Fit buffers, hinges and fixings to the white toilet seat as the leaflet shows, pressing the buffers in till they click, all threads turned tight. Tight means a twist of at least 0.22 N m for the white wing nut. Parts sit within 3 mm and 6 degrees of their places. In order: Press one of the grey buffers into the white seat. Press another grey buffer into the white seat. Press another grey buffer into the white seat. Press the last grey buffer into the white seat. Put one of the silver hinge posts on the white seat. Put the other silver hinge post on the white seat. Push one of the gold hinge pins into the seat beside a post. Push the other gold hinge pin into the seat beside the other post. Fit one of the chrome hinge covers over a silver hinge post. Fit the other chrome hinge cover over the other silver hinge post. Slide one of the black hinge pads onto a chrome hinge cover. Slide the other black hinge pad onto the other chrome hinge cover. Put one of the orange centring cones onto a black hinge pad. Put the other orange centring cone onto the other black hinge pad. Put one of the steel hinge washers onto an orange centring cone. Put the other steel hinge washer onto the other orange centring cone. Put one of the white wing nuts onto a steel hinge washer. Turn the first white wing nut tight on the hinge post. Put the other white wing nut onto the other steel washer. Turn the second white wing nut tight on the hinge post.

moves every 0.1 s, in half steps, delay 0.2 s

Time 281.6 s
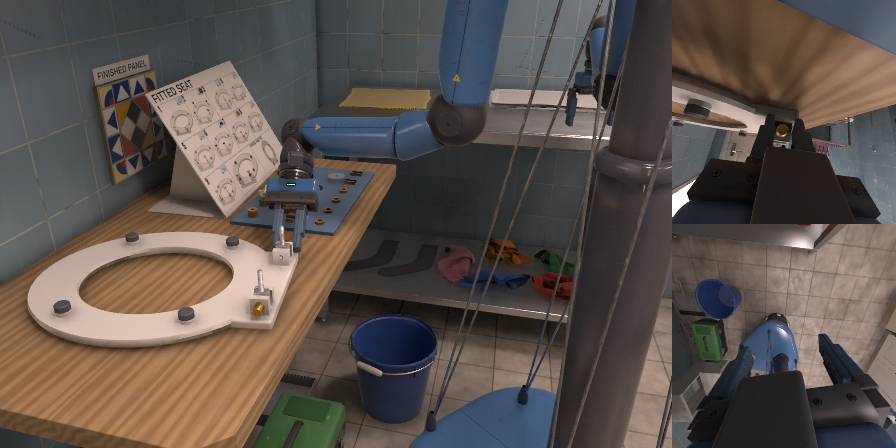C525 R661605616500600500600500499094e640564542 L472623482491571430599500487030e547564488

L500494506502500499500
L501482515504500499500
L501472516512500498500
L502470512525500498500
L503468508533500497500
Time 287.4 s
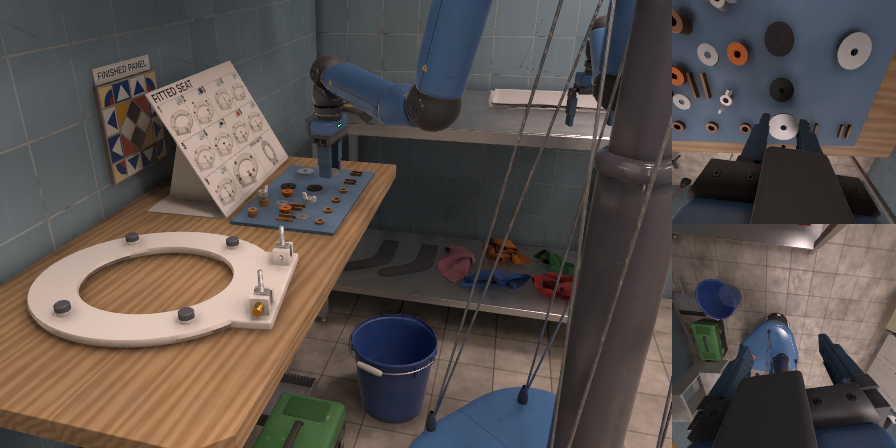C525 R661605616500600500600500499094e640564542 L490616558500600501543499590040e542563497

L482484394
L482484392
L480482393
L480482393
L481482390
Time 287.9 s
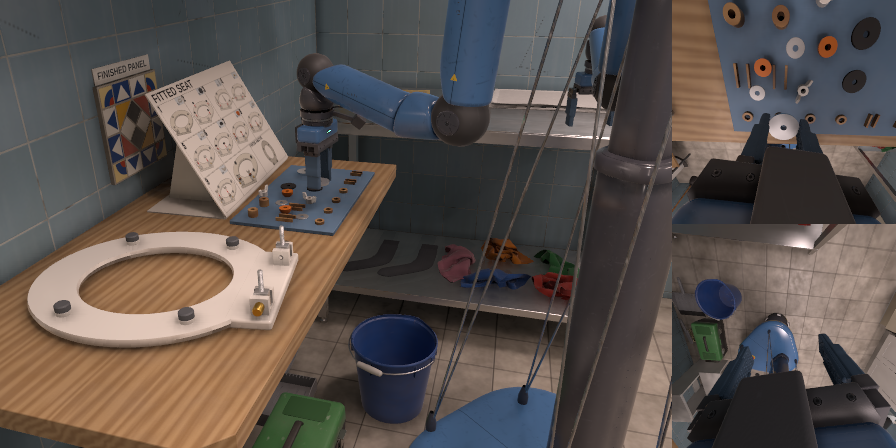C525 R661605617500600500600500499094e640564542 L485611531500600501543499590040e551564486

L480482393
L480484393
L480484393
L479484391
L479486391
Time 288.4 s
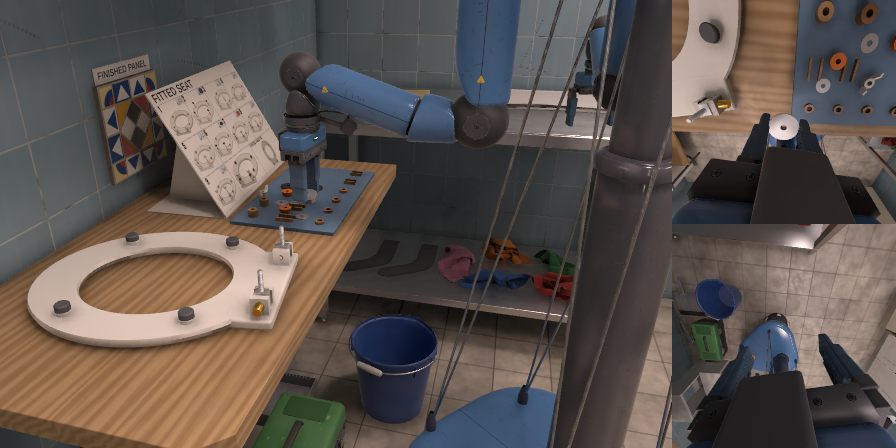C525 R661605617500600500600500499094e640564542 L479606499500600501543499590040e555564485

L479490391
L479494391
L479500391
L479504391
L478504389
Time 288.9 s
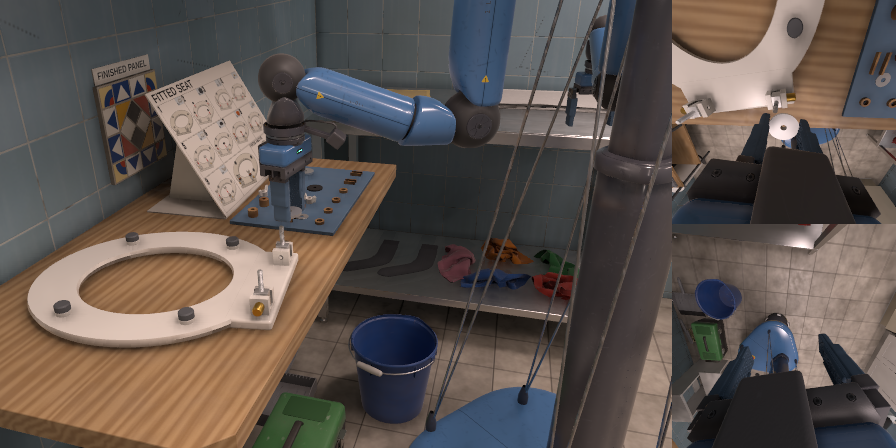C525 R661605617500600500600500499094e640564542 L474604472500600501543499590040e549564485

L479506391
L481506397
L484504417
L489504444
L493502468
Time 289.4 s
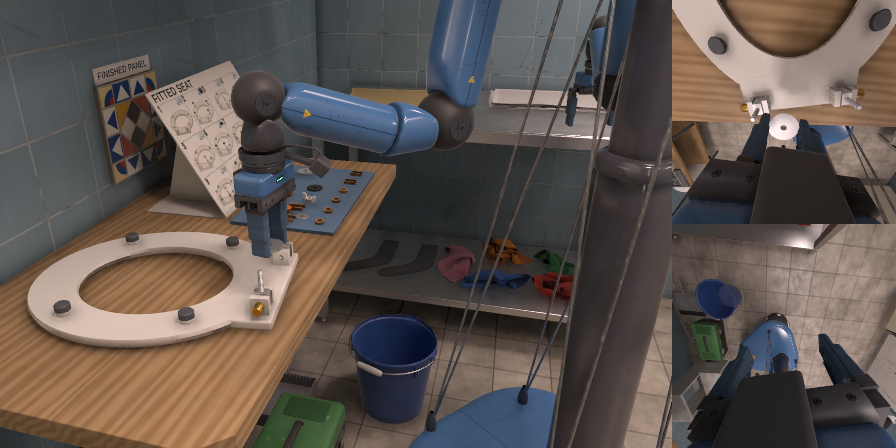C525 R661605616500600500600500499094e640564542 L468605443500600501543499590040e537563478

L497500484
hold
hold
hold
hold
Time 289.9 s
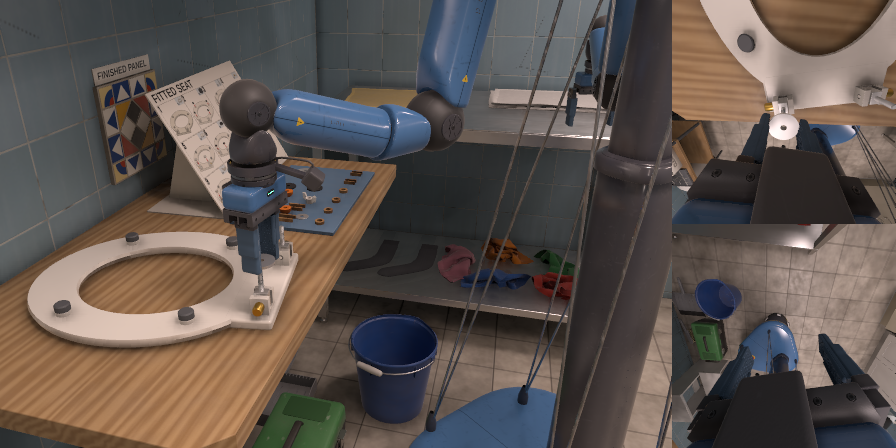C525 R661605617500600500600500499094e640564542 L467606437500600500543500590040e535562476

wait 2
L497504499
L495508498
L496510499
L498508501
L500508500
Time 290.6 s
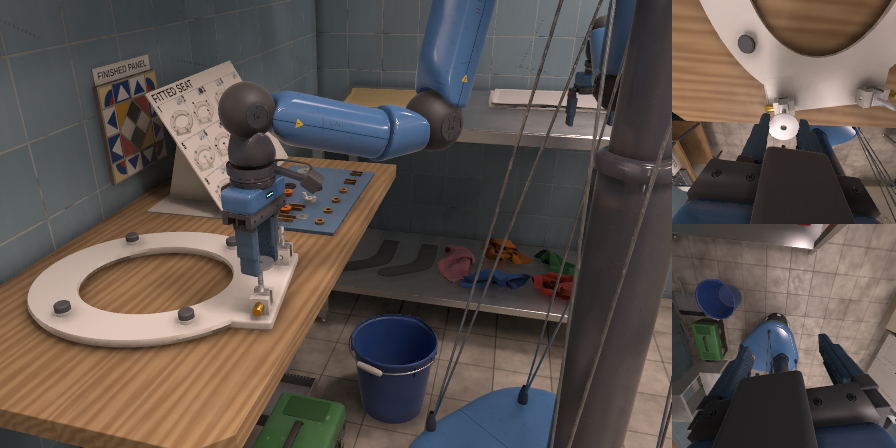C525 R661605617500600500600500499094e640564542 L466607437500600500543500590040e534562476

L500508500
hold
hold
hold
L500512500
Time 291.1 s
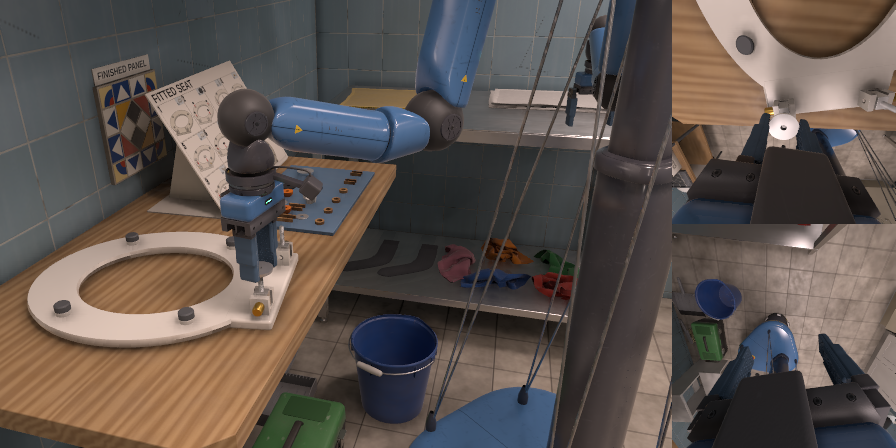C525 R661605617500600500600500499094e640564542 L466609437500600500543500590040e535562476

L500524500
L500530500
L500528500
L502522499
L502512499500500500514
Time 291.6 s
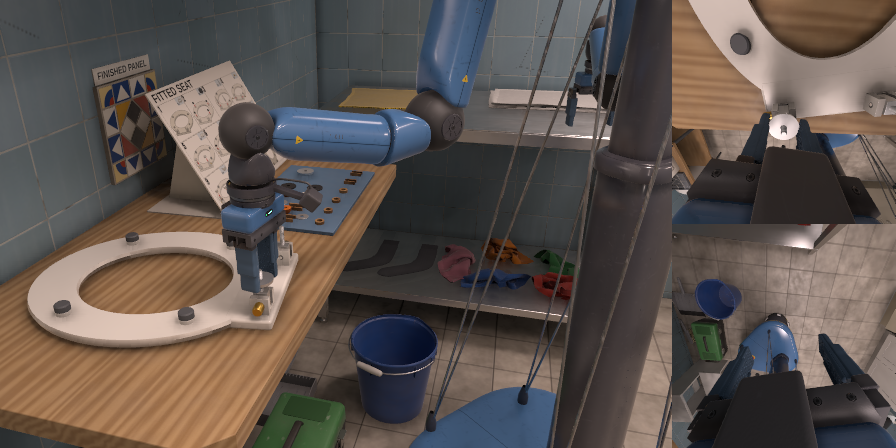C525 R661605616500600500600500499094e640564542 L466615437500600500543500590040e535562476

L500506500
hold
hold
hold
hold
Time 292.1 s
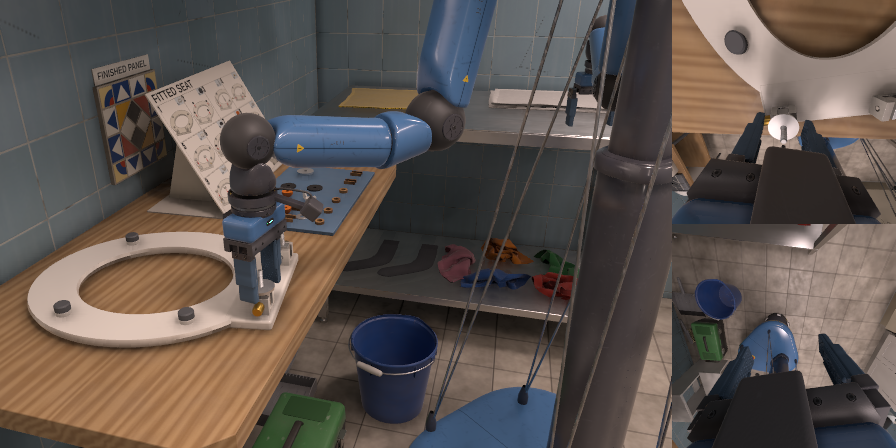C525 R661605617500600500600500499094e640564542 L466617437500600500543500590054e535563476

L500474500
L500450506500500500504
L502448537
L503458571
L505476594
L505492606
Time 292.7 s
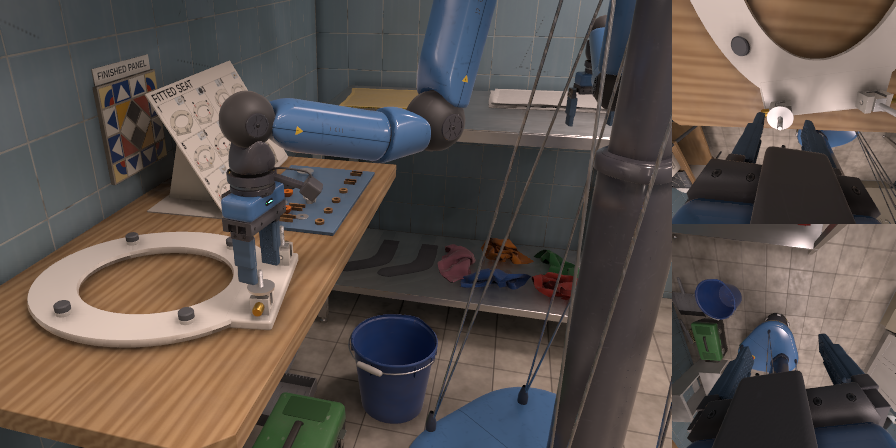C525 R661605616500600500600500499094e640564542 L466607442500600500543500590054e537563479

L507500610
L506502608
L506502608
L504502609
L504506609
